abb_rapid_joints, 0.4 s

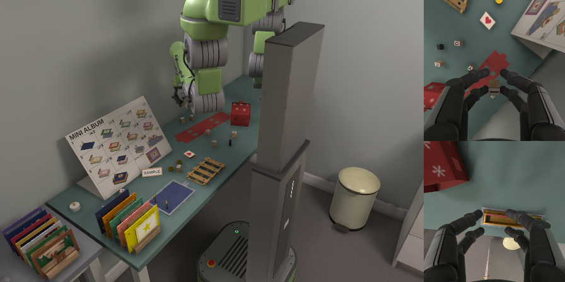R joints 69 -25 63 54 37 -113 48, 213 -544 90, 0 0 -100, 16 -99 0, 39, tips 18 -28 147, 18 27 147, -18 27 146, -18 -27 147. L joints -39 6 50 55 124 143 15, 447 -104 216, 0 0 -100, 85 53 0, 17, tips 18 17 147, 18 -16 146, -18 -17 147, -18 18 147. Torso joints 842. Base. Camera -465 931 925, 49 -67 -56, -82 -58 -2
T_ROB_R: MoveAbsJ [69.1,-24.6,63.3,53.7,36.8,-112.6,48.5], vmax, fine, tool0;
T_ROB_R: g_MoveTo 39.1;
T_ROB_R: Set_thumb [18.4,-27.7,146.9];
T_ROB_R: Set_index [18.4,27.5,146.8];
T_ROB_R: Set_middle [-18.4,27.2,146.4];
T_ROB_R: Set_ring [-18.4,-27.4,146.6];
T_ROB_L: MoveAbsJ [-39.5,5.6,50.2,54.7,123.5,143.3,14.8], vmax, fine, tool0;
T_ROB_L: g_MoveTo 16.8;
T_ROB_L: Set_thumb [18.4,16.7,146.6];
T_ROB_L: Set_index [18.4,-16.2,146.3];
T_ROB_L: Set_middle [-18.4,-17.1,147.0];
T_ROB_L: Set_ring [-18.4,17.5,147.0];
Set_torso [841.5];
Set_base [0.0,0.0,0.0];

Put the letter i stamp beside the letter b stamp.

T_ROB_R: MoveAbsJ [69.1,-24.5,63.2,53.6,36.8,-112.6,48.4], vmax, fine, tool0;
T_ROB_R: g_MoveTo 39.3;
T_ROB_R: Set_thumb [18.4,-27.8,146.9];
T_ROB_R: Set_index [18.4,27.6,146.7];
T_ROB_R: Set_middle [-18.4,27.6,147.2];
T_ROB_R: Set_ring [-18.4,-27.4,147.2];
T_ROB_L: MoveAbsJ [-39.5,5.6,50.1,54.7,123.5,143.3,14.8], vmax, fine, tool0;
T_ROB_L: Set_thumb [18.4,17.2,146.0];
T_ROB_L: Set_index [18.4,-16.5,146.1];
T_ROB_L: Set_middle [-18.4,-12.5,145.4];
T_ROB_L: Set_ring [-18.4,11.5,146.0];
Set_base [-1.9,-11.3,-1.1];
